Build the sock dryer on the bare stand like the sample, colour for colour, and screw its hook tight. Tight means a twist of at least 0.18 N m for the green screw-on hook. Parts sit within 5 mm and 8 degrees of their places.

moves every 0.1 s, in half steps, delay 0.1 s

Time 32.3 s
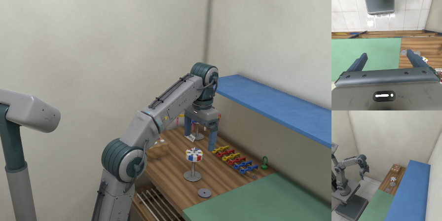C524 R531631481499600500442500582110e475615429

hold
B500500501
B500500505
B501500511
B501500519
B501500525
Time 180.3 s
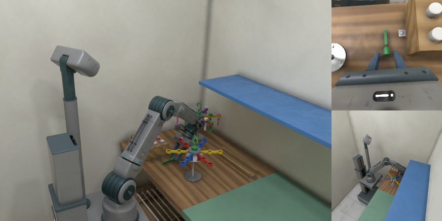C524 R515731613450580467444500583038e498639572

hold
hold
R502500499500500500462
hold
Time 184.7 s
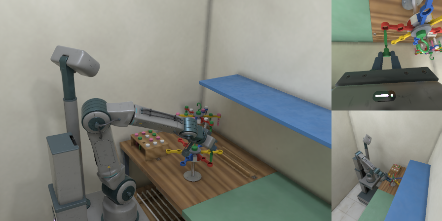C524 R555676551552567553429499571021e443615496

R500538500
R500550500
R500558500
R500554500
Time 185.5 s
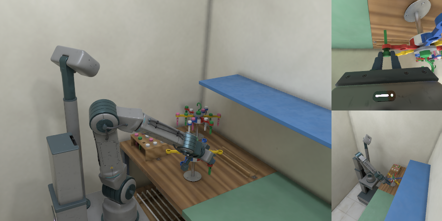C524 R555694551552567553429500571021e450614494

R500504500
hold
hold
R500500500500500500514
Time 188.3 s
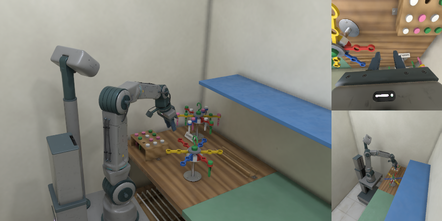C524 R510687615527594522441498581035e455611523

R440552586490506512500
R442554583490506512500
R450558575493504510500
R459560559493504508500
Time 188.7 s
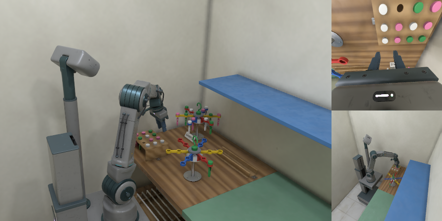C524 R498698632520597514444500583035e470614538

R476552537
R490538518
R499518502
R501506498
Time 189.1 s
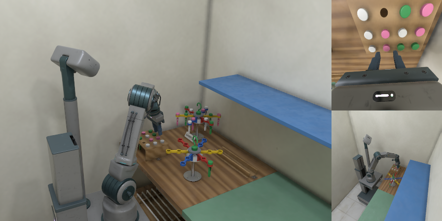C524 R494707638518598511445500584035e477618549

hold
hold
hold
R500506500499500502500
R502516501
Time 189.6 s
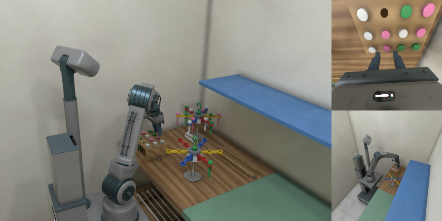C524 R494707638518598512445500584035e477618549

R502528501
R502534501
R500528500
R500520500
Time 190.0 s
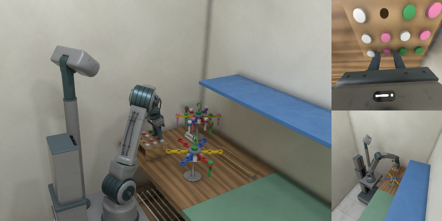C524 R495713638517598511445500584035e479619551

R500508500
hold
hold
R500500500500500500465
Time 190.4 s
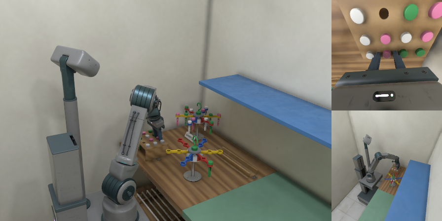C524 R495715639517598511445500584035e479620552

hold
hold
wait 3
R500488500
R500470500
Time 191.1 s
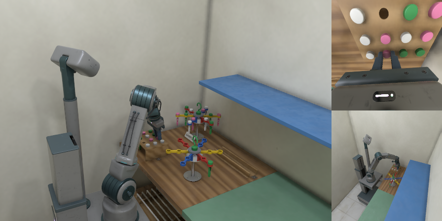C524 R494715639517598511445500584021e479620552

R501442498
R501420498
R501404496
R504402493
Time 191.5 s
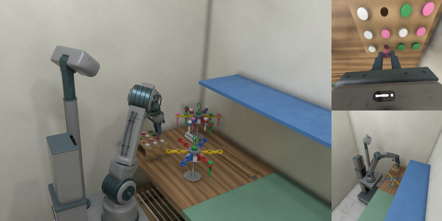C524 R495705639517598512445500584021e477618549

R523416480
R546436464
R571454446
R582464435
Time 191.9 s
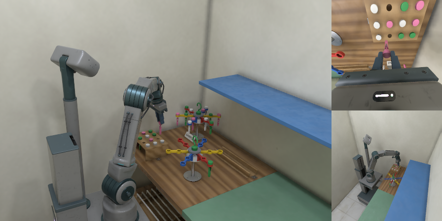C524 R499688635517598512445500584021e473615543

R586470430
R585472432
R588474430
R588476430
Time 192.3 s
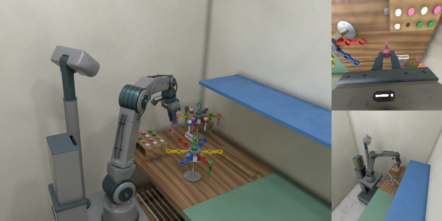C524 R516681621517598512445499584021e471613534

R588478429
R588480429
R590482429
R590484429
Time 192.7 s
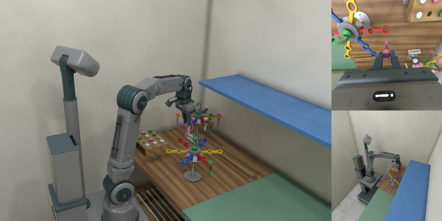C524 R534676607517598512445499584021e471613530

R590488429
R590488429
R588490429498500499500
R586492430
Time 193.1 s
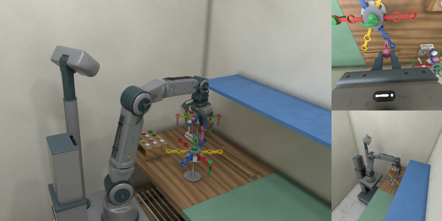C524 R552673593516598512445499584021e475613529

R577498440
R563504450
R538514470
R519520485
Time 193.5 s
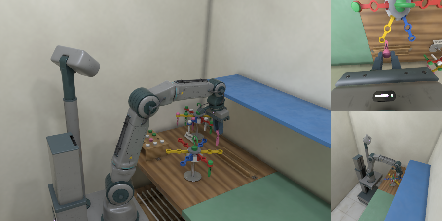C524 R567673580516598512445499584021e482615528

R505518497
hold
R500500500
hold
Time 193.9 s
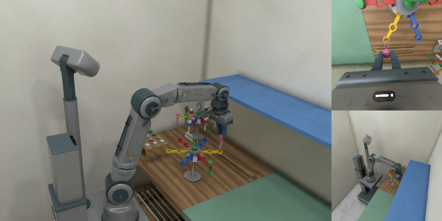C524 R570676578517598511445500584021e484615528

R500500500
R500508500501500498500
R500518500
R500528500
R500536500
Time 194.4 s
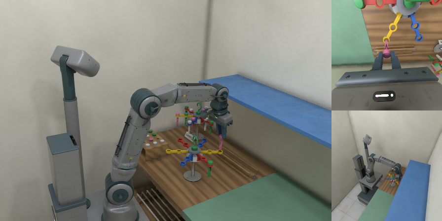C524 R570677578518598512445500584021e483615528

R500548500
R500558500
R500560500
R499552502
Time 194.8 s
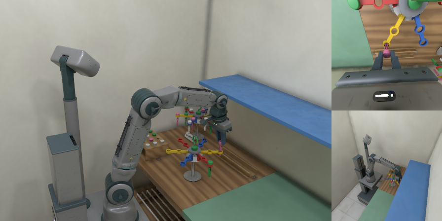C524 R570687578518598512445500584021e484615528

R499538502
R500524500
R500512500
hold
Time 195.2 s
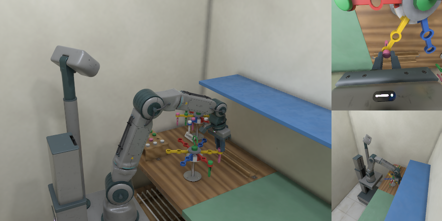C524 R570695579518598512445500584021e486616528

hold
hold
R500500500500500500514
hold
hold
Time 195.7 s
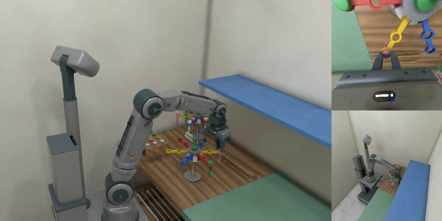C524 R570696579518598512445500584028e486616528

hold
R500494500
R500482500
R495468503500498500500
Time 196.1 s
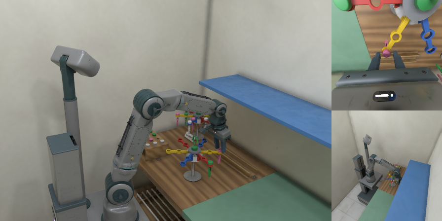C524 R570695579518598512445500584035e486616528

R485456508500496500500
R466462523500492500500
R444480541500488500500
R425498555500486500500
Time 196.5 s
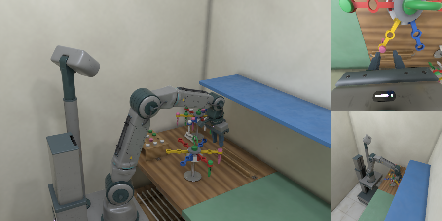C524 R565688582517598512442500581035e483615528

R415506560500482500500
R410508563500482500500
R409508565499480502500
R409510565499480502500
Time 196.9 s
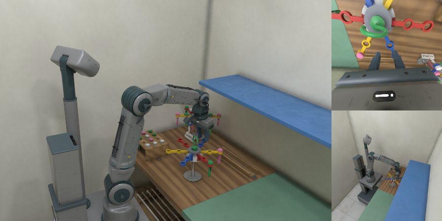C524 R548689594516598514433500574035e475613529

R410512563499480502500
R410514563500482500500
R409514565500482500500
R409516565500480500500
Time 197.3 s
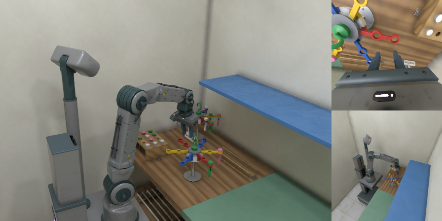C524 R532691605513598515424500565035e470612530

R410520563502480501500
R412526563502480501500
R413530561500482500500
R422538556499484502500e522508525
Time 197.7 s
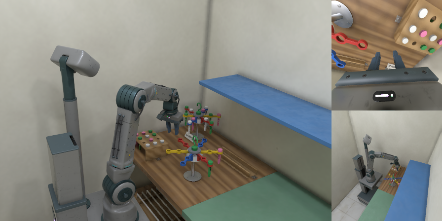C524 R512696620511598518415500553035e469613532

R436548545502486501500e527508527
R459550532502490501500e524508524
R480542517
R494526507
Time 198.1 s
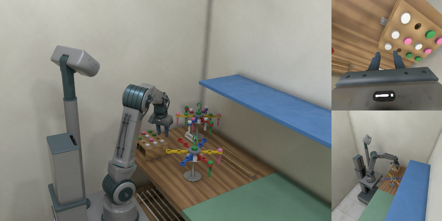C524 R500705628509598519411500545035e474614538

R500510500
R500502500
hold
hold
R500506500
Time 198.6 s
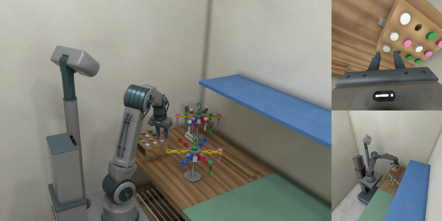C524 R500707629509598519411500545035e475615539

R502516501
R501528502
R501534502
R499528502500498500500
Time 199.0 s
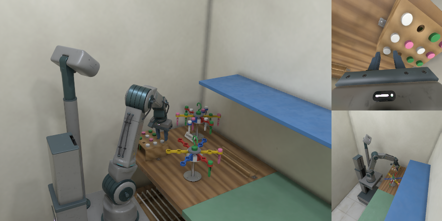C524 R500711629509598519411500545035e476615540

R500520500
hold
hold
hold
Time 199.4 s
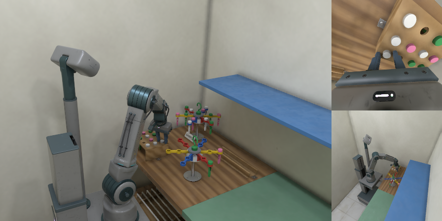C524 R500715629509598519411500545035e478616542

R500500500500500500466
hold
hold
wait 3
R501488498
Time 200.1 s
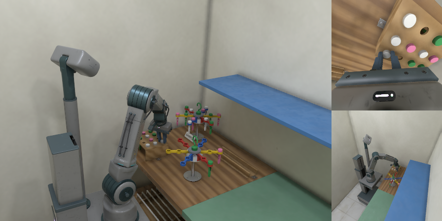C524 R500715629509598519411500545021e478616542

R499472498
R498444499
R500424500
R502406499
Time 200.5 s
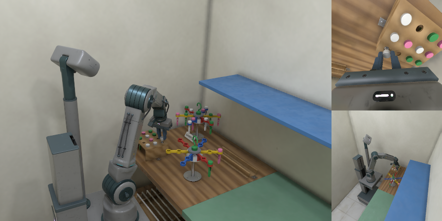C524 R500707629509598519411500545021e476615540

R504402495
R512402481
R526410464
R540416445
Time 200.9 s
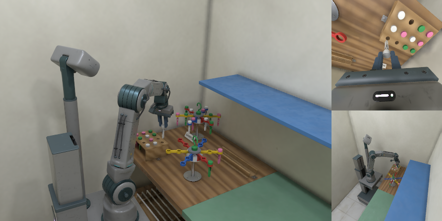C524 R502688627509598519410500545021e470613535

R546424437
R548428431
R551432430
R551434428
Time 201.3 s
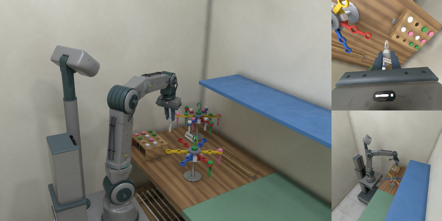C524 R511672614509598519410499545021e462611527

R554436426
R554438424
R557444423498500499500
R558450419
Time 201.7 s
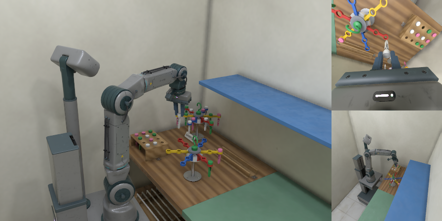C524 R520661601509598519411499545021e457611524

R561458416
R561472414
R564486413
R564506413
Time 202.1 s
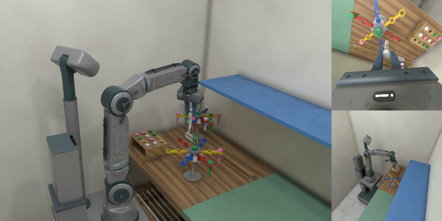C524 R534652582509598519410499544021e457611522

R563526415
R553554428
R542576444
R528588463
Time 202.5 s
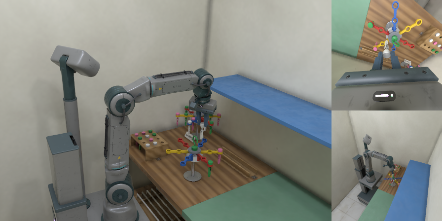C524 R546659566509598519410499545021e459611521

R515584479
R507564492
R502542499
R500520500
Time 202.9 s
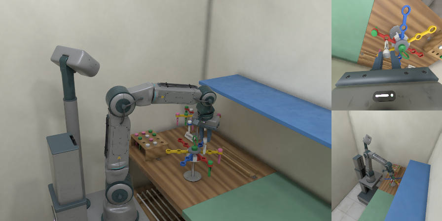C524 R548674562509598519410499545021e460611521

hold
hold
hold
R500508500501500498500
